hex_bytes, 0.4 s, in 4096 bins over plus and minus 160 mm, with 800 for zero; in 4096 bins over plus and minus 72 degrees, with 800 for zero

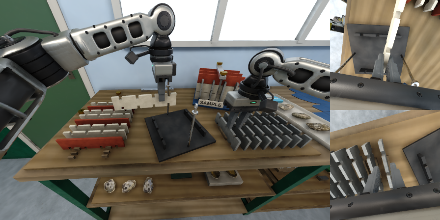R 249 272 291, -1 100 0, -100 -1 -5, 24. L -13 189 347, -1 100 -1, -17 1 98, 8. Base. Head 10 36. Camera 1212, 0 58 81, 100 0 0

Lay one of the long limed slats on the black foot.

800800800800800800C7C4079B19517FC804750FFF800800800800800
